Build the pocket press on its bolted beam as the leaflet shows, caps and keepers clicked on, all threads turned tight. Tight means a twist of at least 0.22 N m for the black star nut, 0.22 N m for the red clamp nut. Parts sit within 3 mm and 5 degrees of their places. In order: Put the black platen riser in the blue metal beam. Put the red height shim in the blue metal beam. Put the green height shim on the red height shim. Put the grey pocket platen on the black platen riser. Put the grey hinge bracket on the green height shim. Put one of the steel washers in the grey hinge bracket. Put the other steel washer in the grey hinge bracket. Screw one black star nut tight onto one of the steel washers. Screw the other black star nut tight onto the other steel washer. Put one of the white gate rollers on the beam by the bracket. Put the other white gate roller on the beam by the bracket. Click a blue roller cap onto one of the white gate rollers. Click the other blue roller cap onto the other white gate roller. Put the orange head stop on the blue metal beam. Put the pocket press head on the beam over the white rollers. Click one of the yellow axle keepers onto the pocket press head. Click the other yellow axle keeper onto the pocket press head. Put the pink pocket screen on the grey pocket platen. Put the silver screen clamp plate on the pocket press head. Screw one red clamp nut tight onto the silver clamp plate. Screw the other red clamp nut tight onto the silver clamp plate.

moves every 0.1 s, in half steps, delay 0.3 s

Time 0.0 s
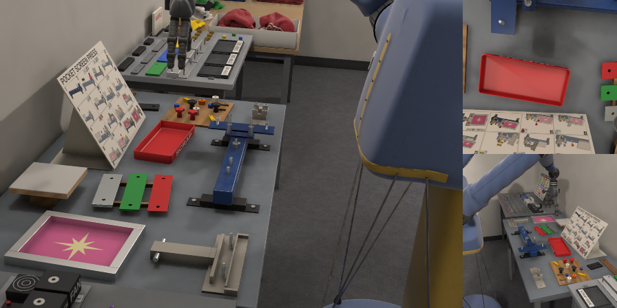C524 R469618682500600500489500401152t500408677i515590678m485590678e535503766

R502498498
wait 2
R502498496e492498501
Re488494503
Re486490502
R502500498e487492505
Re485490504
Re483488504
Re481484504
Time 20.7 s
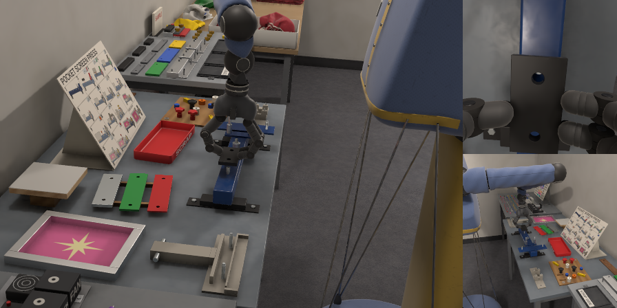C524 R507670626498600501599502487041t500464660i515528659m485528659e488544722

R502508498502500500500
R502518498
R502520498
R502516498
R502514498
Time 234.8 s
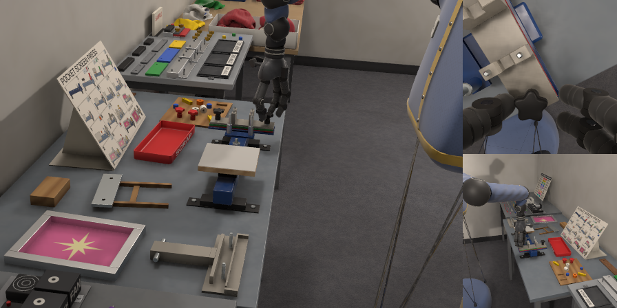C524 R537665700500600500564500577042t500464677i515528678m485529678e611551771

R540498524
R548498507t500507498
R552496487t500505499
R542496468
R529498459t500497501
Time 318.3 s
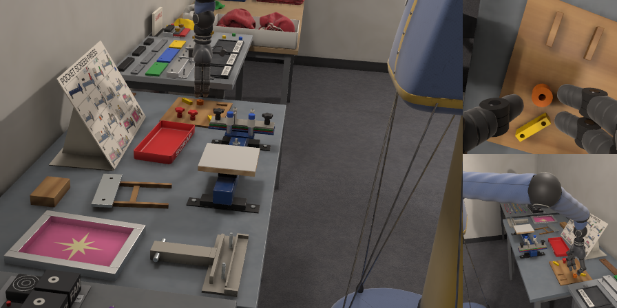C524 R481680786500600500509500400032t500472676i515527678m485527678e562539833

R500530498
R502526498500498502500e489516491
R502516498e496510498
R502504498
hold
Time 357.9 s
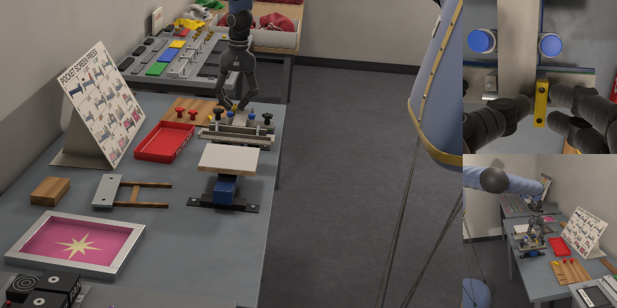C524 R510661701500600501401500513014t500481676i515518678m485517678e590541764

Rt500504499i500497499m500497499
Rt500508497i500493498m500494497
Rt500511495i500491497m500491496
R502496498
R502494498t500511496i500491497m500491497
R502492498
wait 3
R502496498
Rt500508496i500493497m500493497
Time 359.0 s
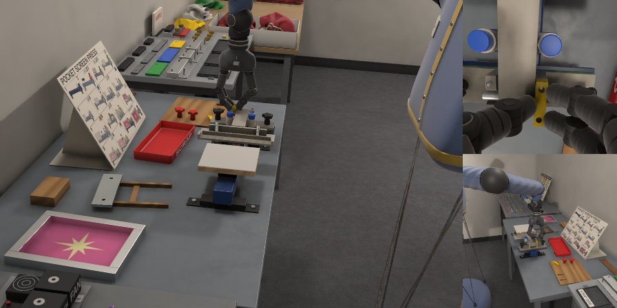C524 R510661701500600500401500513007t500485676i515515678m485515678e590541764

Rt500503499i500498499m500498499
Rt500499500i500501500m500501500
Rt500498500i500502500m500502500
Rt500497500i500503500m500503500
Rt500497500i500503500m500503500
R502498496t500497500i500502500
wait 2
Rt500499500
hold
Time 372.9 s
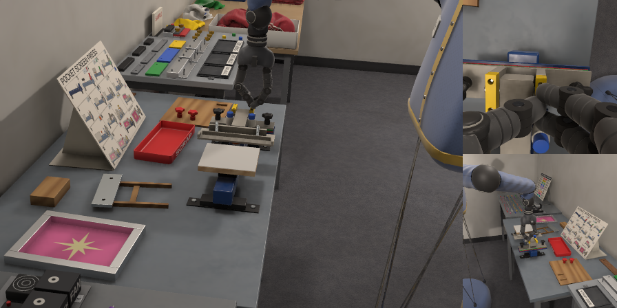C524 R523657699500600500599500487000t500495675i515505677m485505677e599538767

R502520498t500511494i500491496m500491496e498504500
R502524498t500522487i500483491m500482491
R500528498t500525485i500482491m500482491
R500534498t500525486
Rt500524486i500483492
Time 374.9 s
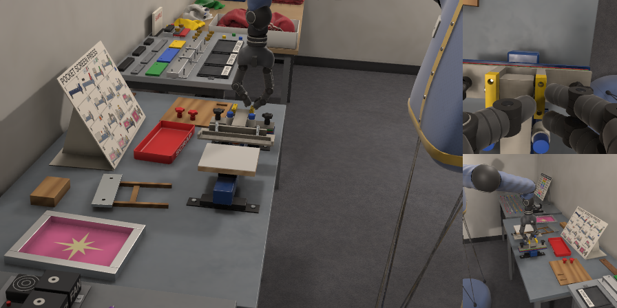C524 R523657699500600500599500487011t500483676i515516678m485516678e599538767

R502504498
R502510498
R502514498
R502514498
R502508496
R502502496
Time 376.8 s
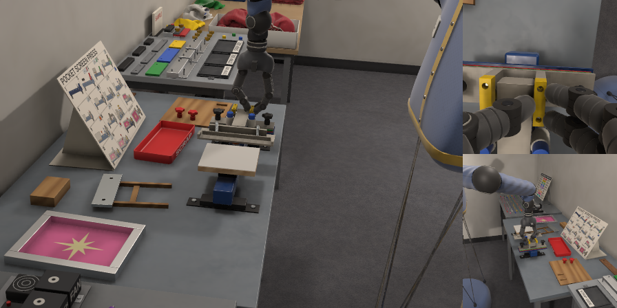C524 R523661699500600500599500487007t500485676i515514678m485514678e598539767

Ri500492497
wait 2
R502496496
Rt500509497i500494498m500493498
Rt500503499i500498499m500498499
R502496498t500499500i500501500m500501500
Rt500498500i500502500m500502500
Rt500497500i500503500m500503500
Ri500503500m500503500
hold
Ri500502500
Rt500499500
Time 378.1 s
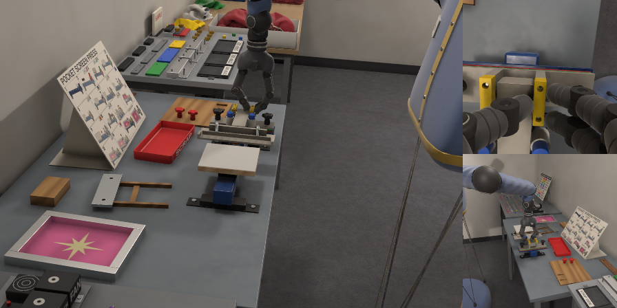C524 R524661699500600500599500487013t500481677i515516678m485517678e598539767

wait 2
R500482496t500492500i500508500m500508500e500490498
R497468492500498500500t500491500i500509500m500509500
R485454474500492500500
R471452455500486500500
R447466428500476500500i500501500
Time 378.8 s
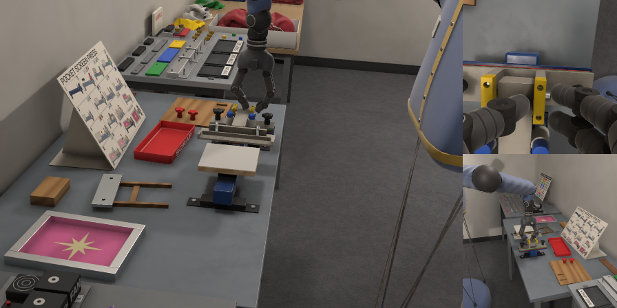C524 R523659699500600500599500487023t500476677i515522678m485522678e598539767

R431486408500470500500e393474450
R423496397500466500500
R425498395500466500500
R427498396500466500500
R427496398498466502500e397488425
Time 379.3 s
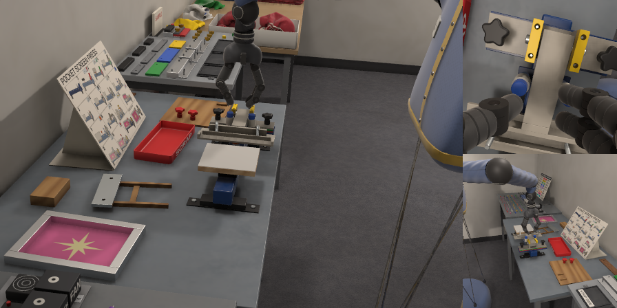C524 R511652683500600500600500506034t500471677i515528678m485527678e582532760

R427496396498466502500
R427496396498466502500
R425496395500466502500
R425496397500466502500e417496413
R427496398498466502500e423496409
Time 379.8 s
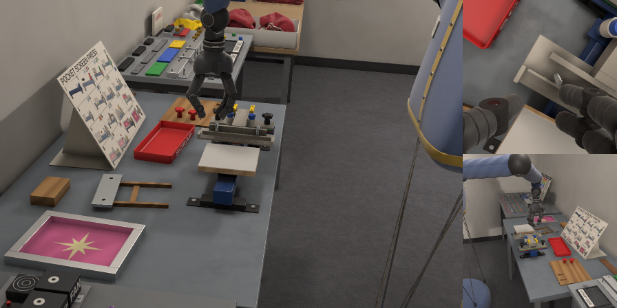C524 R491652656501600500593499536034t500471677i515528678m485527678e552528739

R427496398498466502500e431498412
R427496398498466504500e434502406
R425496397500466504500e436500401
R425498397500466502500e439502395
R425496395500466502500e443504391
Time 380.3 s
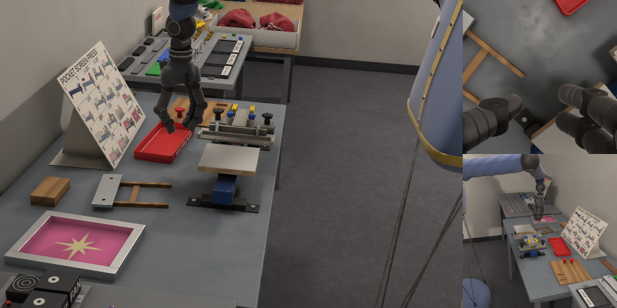C524 R470652629501600499577500563034t500471677i515528678m485527678e530526715

R427496398498466504500e449504390
R427496398498466504500
R425496397500466504500
R425498397500466504500
R428506402500466504500
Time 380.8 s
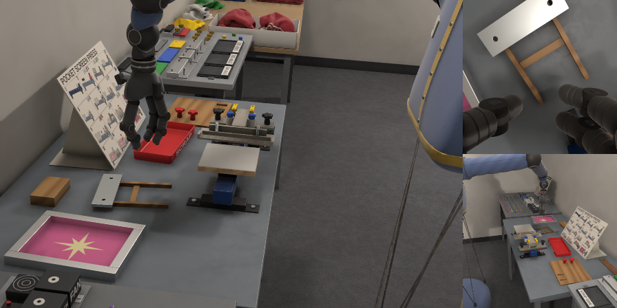C524 R450652603501600498554501584034t500471677i515528678m485527678e514526686

R435518411500466504500
R449532428500472502500
R463544450500482502500
R475554469500492504500
R486560480
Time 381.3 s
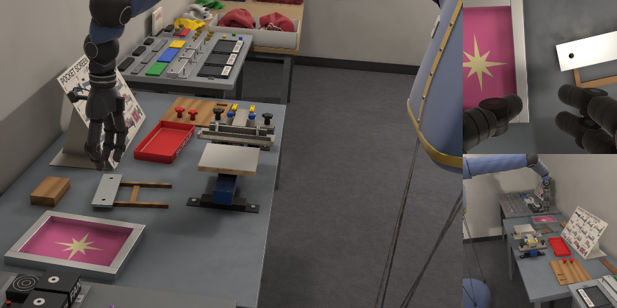C524 R431655577501600498525502597034t500471677i515527678m485527678e505528654

R493562489
R499566494
R500566496
R502564498
R502550500
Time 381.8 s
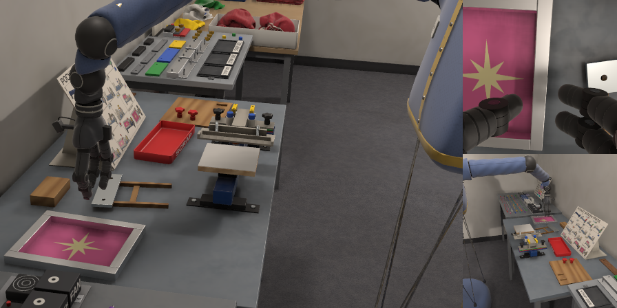C524 R425670571500600498520502598034t500471677i515528678m485527678e502539640

R504538500
R502518500
hold
hold
hold
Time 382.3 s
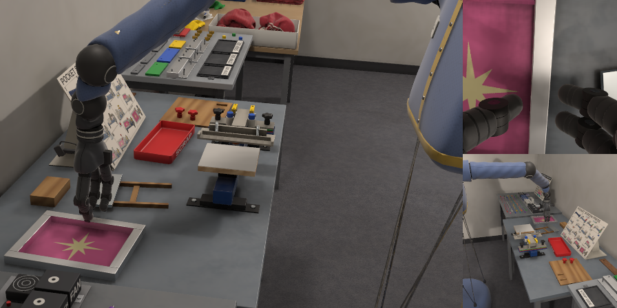C524 R425684571500600498520502598034t500471677i515528678m485527678e502549637

R504506496
R507514495500498500500
R507524495
R502526498
R502522498
R502514498
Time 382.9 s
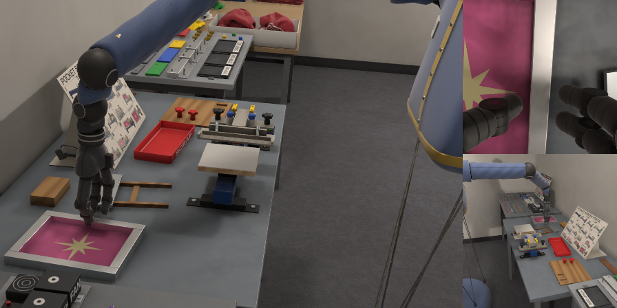C524 R426686571500600498520502598034t500471677i515528678m485527678e502551637

hold
hold
hold
Rt500505500i500496500m500495500
R502498498i500495500
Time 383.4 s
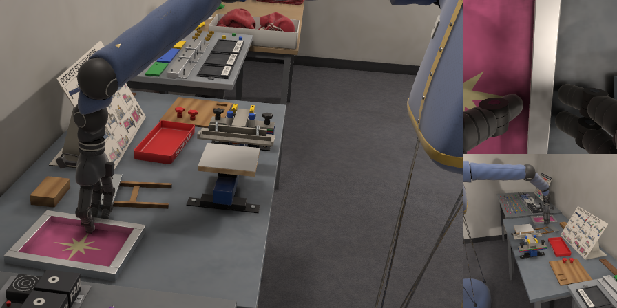C524 R426691570500600498519503598034t500471677i515528678m485527678e502554636

Rt500506500i500495500m500495500
Rt500506500i500495500m500495500
Rt500506500i500495500m500495500
Rt500506500i500495500m500494500
Rt500503500i500500499m500500499
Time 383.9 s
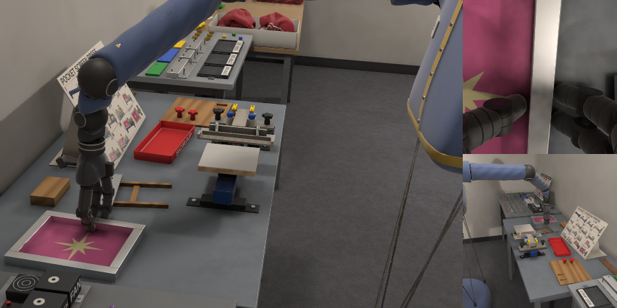C524 R426691570499600497519503598025t500476677i515523678m485522678e502554636

Rt500512495i500490496m500490496
Rt500524488i500481492m500480492
Rt500533482i500473489m500472488
Ri500474489m500473488
Ri500474489
hold
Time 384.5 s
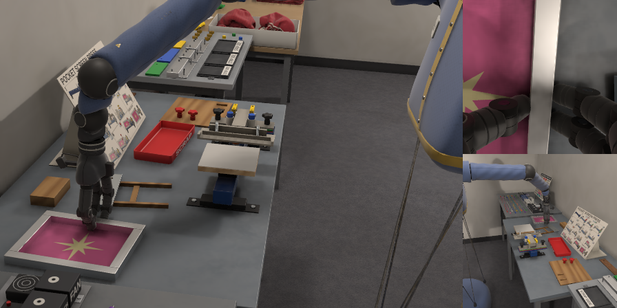C524 R426691570499600497519503598017t500481676i515520678m485520678e502554636

hold
R502488500492500501500
R502478500483500504500
R502468504481500504500
R504458502483500504500
R506440501
R513428505496504502500
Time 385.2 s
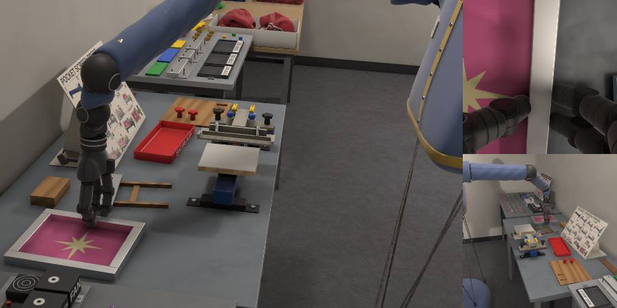C524 R426689570498600491519509598016t500480676i515519677m485518677e502554642

R536434522496516500500
R562452543496528500500t500533482i500476490m500476490
R576466558498536500500e523482607
R582470561498538500500e527488603
R586474562498538498500e531492604
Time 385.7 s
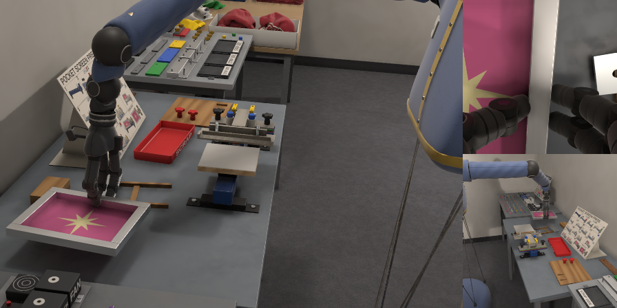C524 R431675574495599487526514595016t500480677i515518677m485518677e503545656

R586474560498538498500e534496598
R584472559498538500500e536498594
R586474560498538500500e539498591
R586474560498538500500e541494587
R586476560498536500500
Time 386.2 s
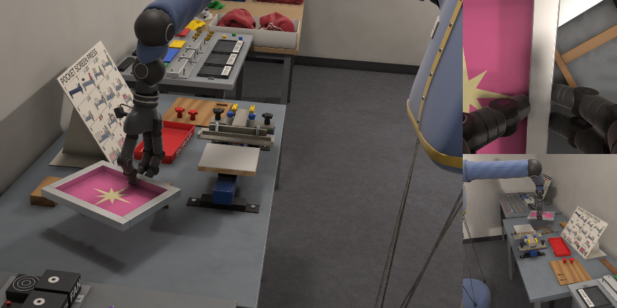C524 R452669590491599489557514581016t500480677i515518677m485518677e511541683

R584472561498536500500
R584472561498538498500
R586474560498538498500
R584474559500538500500e547490567
R586474560500538500500e547488563
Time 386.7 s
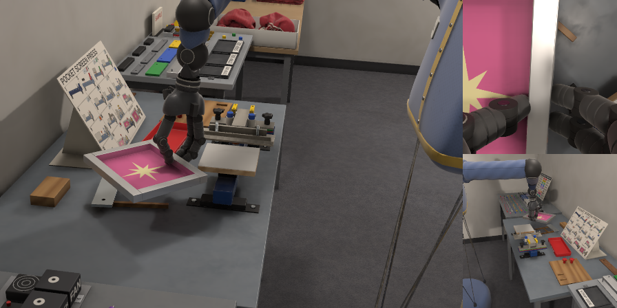C524 R474662607487599492580515557016t500480677i515518677m485518677e521538705

R584474559500538500500e551490566
R584474559500538500500e553492564
R584474559500538500500e554490560
R584472559500538500500e556488558
R584472559500536500500e555468548
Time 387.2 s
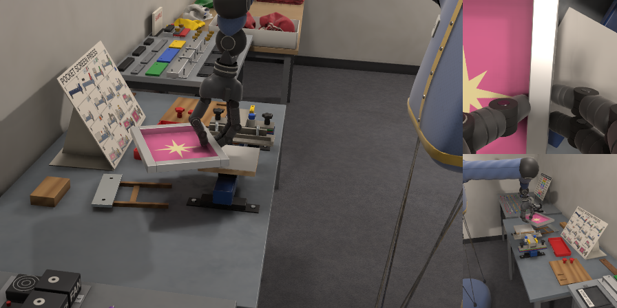C524 R496657623486599496595515526016t500480677i515518677m485518677e534535722

R579476555502534500500t500534481i500477491e552454544
R567478547502530502500e545464533
R547496531502522500500e531492528
R526510517502512500500e518512520
R510512505e505514507
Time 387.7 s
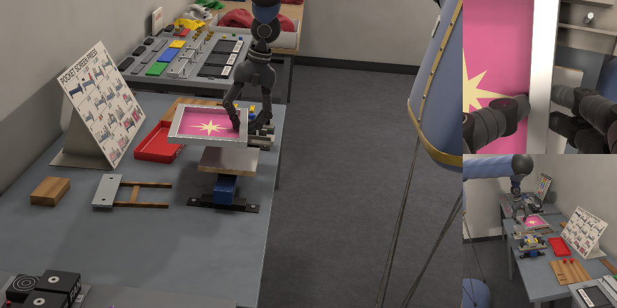C524 R517651639485599501599515494016t500480677i515518677m485518677e547528735

Re505506507
hold
hold
R508494485500500504500
R513494469
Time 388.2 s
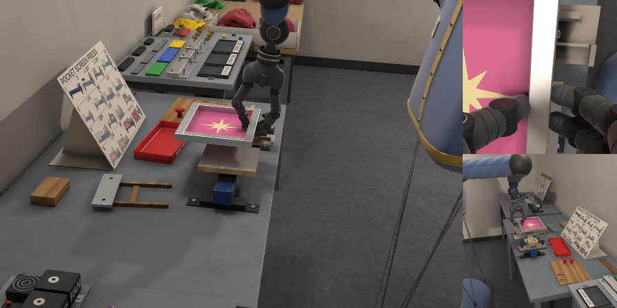C524 R522653642486599502598514487016t500480677i515518677m485518677e550528738

R517494450
R521494438e451494450
R523496432e446492442
R525500436e450498442
R522516448500498500500e460518458
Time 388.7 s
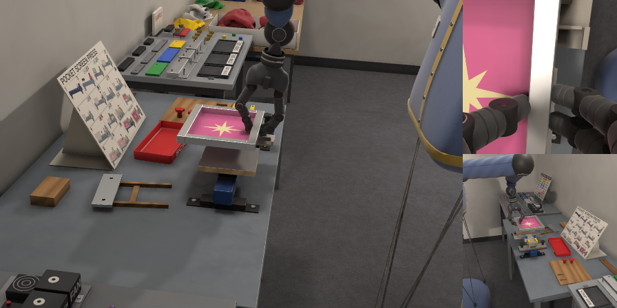C524 R524652635486599502598515487016t500480677i515518677m485518677e546528734

R516532464e471532473
R510538483500500500500e485536490
R504532496500500498500e499530508
R502522502498500496500e510524517
R500512504499500494500e514514522
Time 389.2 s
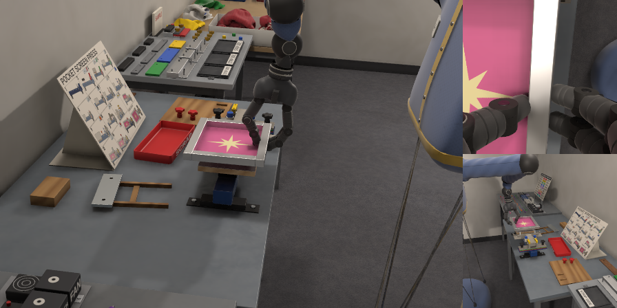C524 R529657622487599502598513487016t500480677i515518677m485518677e532530719

R502506504
R498502504500500500500t500534480m500477491
R500504502500500500500
R500508500500500500500
R502508498500500498500
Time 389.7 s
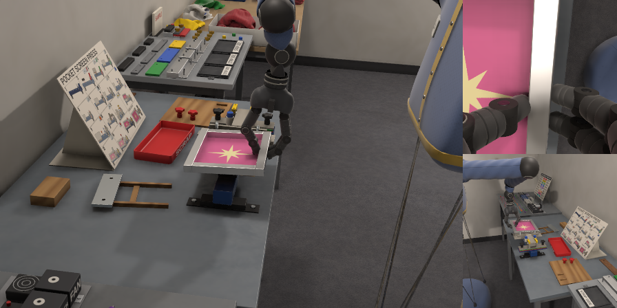C524 R529663624492600501599508487016t500480677i515518677m485518677e532535720

R502508498
R502504498500500500500
hold
hold
R502494496
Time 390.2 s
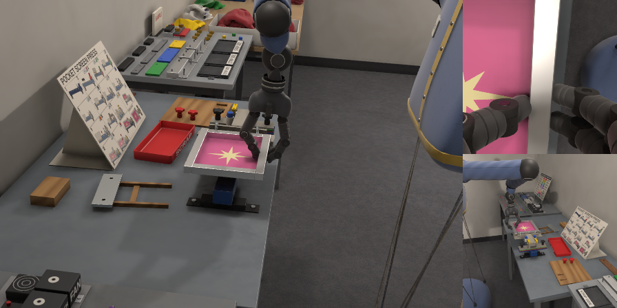C524 R529666624495600501599505487015t500481676i515519677m485519678e532537721

R502496496500500498500t500525487i500481493m500481493
Rt500509496i500493498m500493498
R500496498t500499500i500501500m500501500
R502496498500500502500t500498500i500502500m500502500
Rt500498500i500503500m500503500
Rt500497500i500504500m500504500
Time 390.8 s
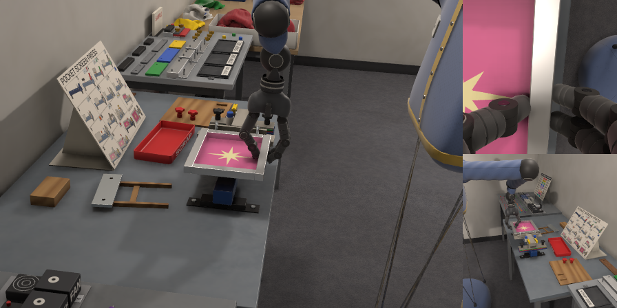C524 R529666624496600501599504487017t500480676i515519678m485519678e532537721

Rt500493500i500506500m500506500
hold
hold
hold
hold
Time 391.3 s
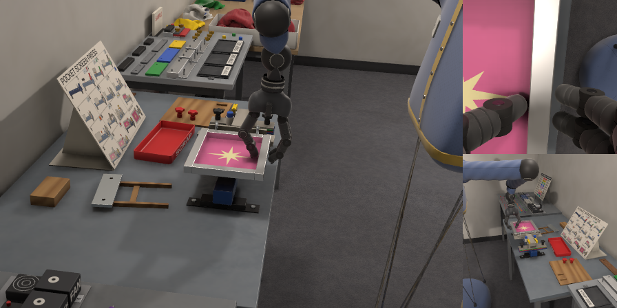C524 R529666624496600501599504487029t500474676i515525678m485525678e533537721

hold
R500488498
R500478498
R502472498
R502474496
hold
R502494498
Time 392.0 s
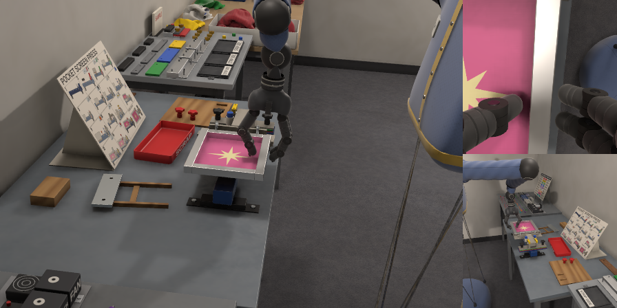C524 R528664624496600501599505487034t500471676i515527678m485527678e533536721

hold
hold
hold
Rt500491504i500509503m500509503
Rt500471506i500529505m500528505
Rt500455504i500547503m500550503
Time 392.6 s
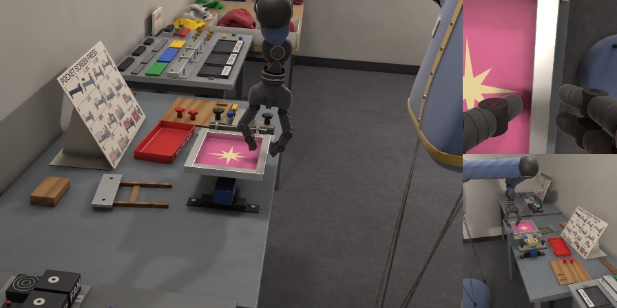C524 R529661624496600501599505487034t500471676i515527678m485527678e534534722

Rt500451498i500548499m500551498
Ri500533496m500534495
Rt500480495i500520495m500518495
Rt500490496
hold
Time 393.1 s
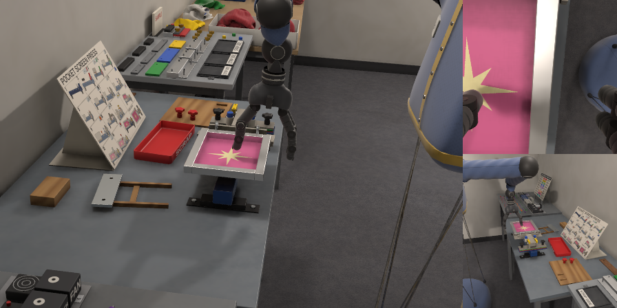C524 R529661624496600501599505487134t500421681i515577682m485579682e534534722

R500494498t500503499i500497499m500497499
R498482498t500512500i500488500m500489500
R492470495t500513500m500489500e508478505
R469468493t500511500i500489500m500489500e506474503
R435472489500498500500t500507500i500489500m500489500e501478494
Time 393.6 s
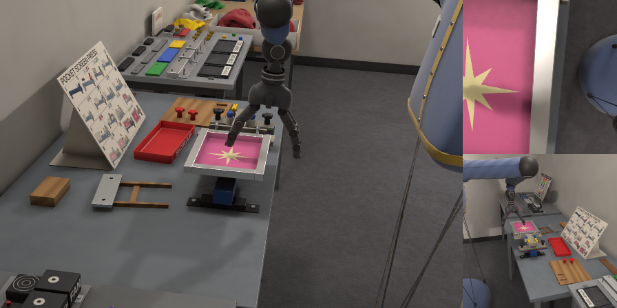C524 R528660624496600501599505487152t500411677i515587678m485587678e534534722

R403482484500496498500t500506500i500489500m500489500e491490487
R383490481500494498500t500505500i500489500m500489500e482494476
R375496481500494500500t500506500i500489500m500489500e477500469
R375498483500496500500t500507500i500489500m500489500e475502467
R375498481500496500500t500508500i500489500m500489500e472504463
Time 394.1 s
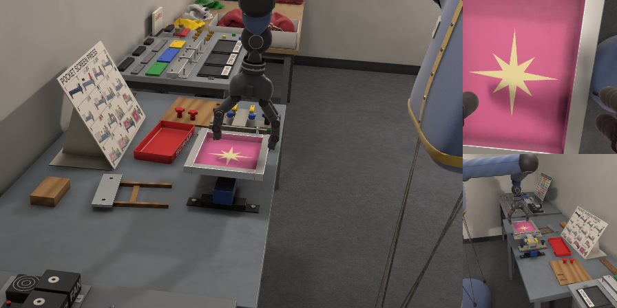C524 R513654622497600501599503489120t500426677i515568678m485569678e533528719

R373496480500496502500t500509500i500489500m500489500e469506454
R373496480500494502500t500509500i500489498m500489499e467506450
R375498483500494502500t500509500i500488493m500488494e466506444
R375498483500496502500t500509500i500489489m500488489e464506438
R375498483500496502500t500509499i500494492m500494492
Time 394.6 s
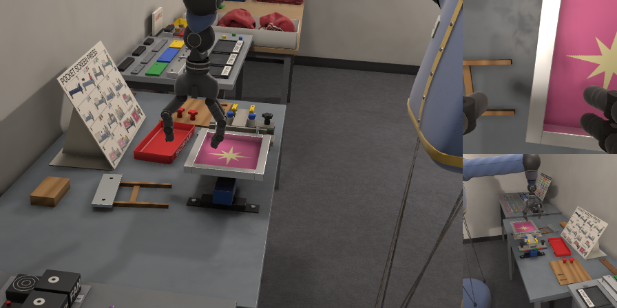C524 R479655618499600500600501493092t500438677i515552678m485552678e525528708

R375500481500494502500t500509497i500498495m500497494
R379506481500494502500t500511490
R393520484502496502500t500507497i500498498m500497498
R415534487502496502500t500513501i500491497m500491497
R441546490t500502497i500501500m500501500e476536441
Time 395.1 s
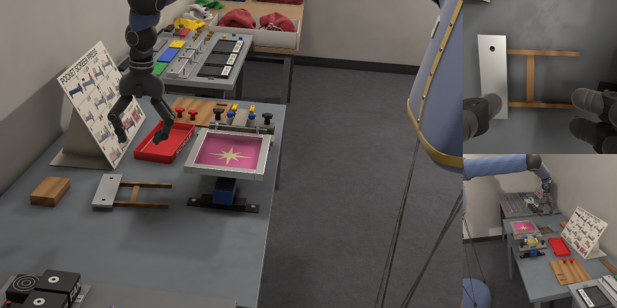C524 R446655613500600499600500499065t500452675i515539668m485539668e515529691

R460554494t500505496i500498500m500498500
R478560496t500496495i500505502m500505502
R490568497t500498496i500503501m500503501
R496568500
R500566498
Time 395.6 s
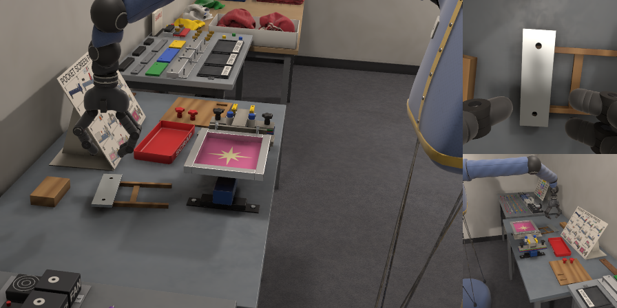C524 R427666611500600500600500501051t500462669i515536666m485536666e508537674

R502552496
R502538496
R502518498
hold
hold
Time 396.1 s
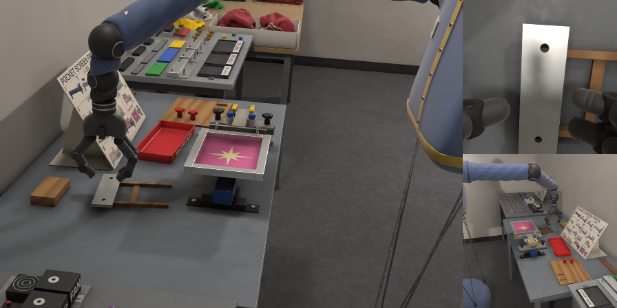C524 R426682611500600500600500501056t500460665i515539667m485538667e506548670

hold
R505506494
R505516490
R505526492
R502528496
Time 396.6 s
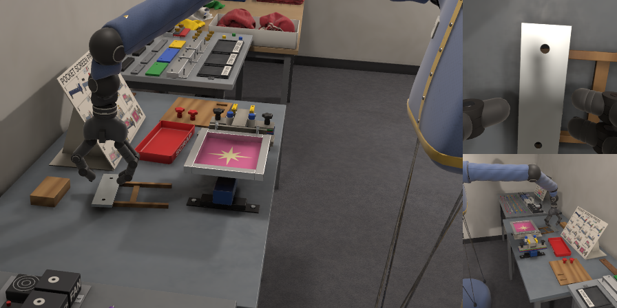C524 R426684611499600500600501501056t500460665i515539667m485538667e506550670

R502524498
R502516498
hold
hold
Rt500502498i500496494m500497494
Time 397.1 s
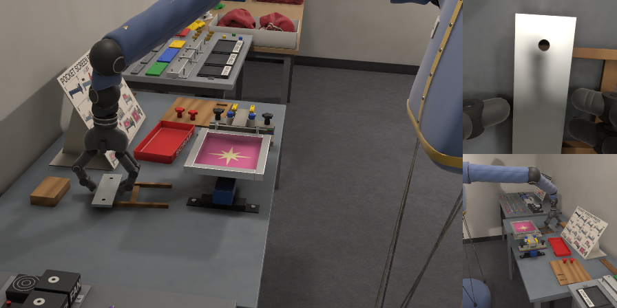C524 R426691610500600500600500501056t500460665i515539667m485538667e506555668

Rt500505493i500495493m500496493
Rm500496494
Ri500496498m500496498
Ri500496499m500496499
Rt500501500i500495500m500495500
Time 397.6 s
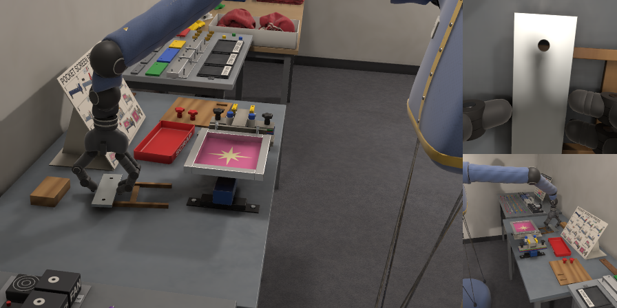C524 R427692610499600500600501501049t500464661i515534661m485535661e506555668

Rt500502501i500500499m500495500
Rt500499502i500499500m500499500
Rt500507499i500494498m500494498
Rt500512496i500490497m500491496
Rt500510496i500493497m500493497
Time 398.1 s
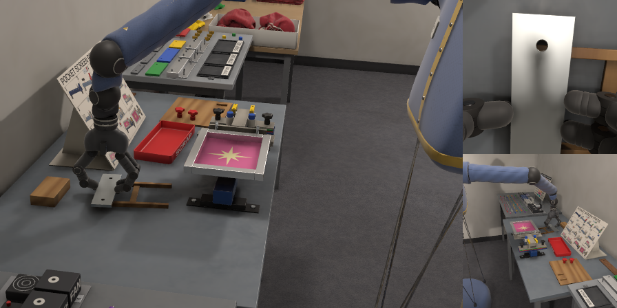C524 R427691610499600500600501501044t500465659i515531660m485530661e506555668

Rt500511495i500491497m500492497
hold
Rm500491497
Rt500512494
hold
Rt500513493i500490496m500490496
hold
R502496498
Rt500515493i500488496m500489496
hold
hold
R502494498t500516492i500487495m500488495
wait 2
Rt500518492i500486495m500486495
hold
R500492498
R500486498t500519491i500485494m500485494
R502478498
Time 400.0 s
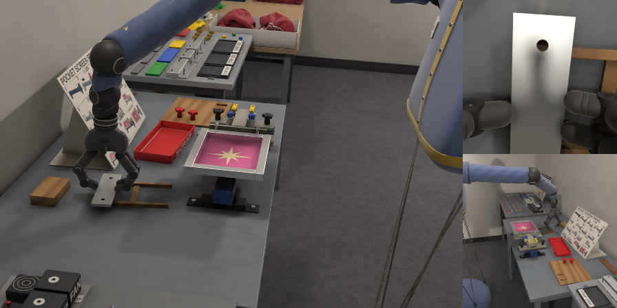C524 R427691610499600500600501501043t500465659i515530660m485530660e506555668

R504468498t500520490i500484493m500484493
R502446498e498468500
R504424498
R512404505t500521489i500483493m500483493
R529404515500494498500
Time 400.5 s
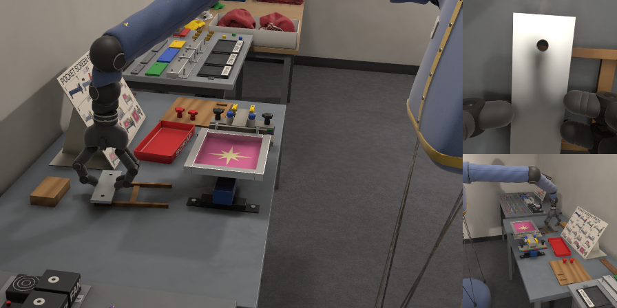C524 R427688610499600500600501501043t500465660i515530660m485530661e506553669

R551420530500478500500t500522488i500482492m500483492
R574446544500460500500
R593468556500452498500
R602476561500450498500e543460587
R606480562500450498500e547460586
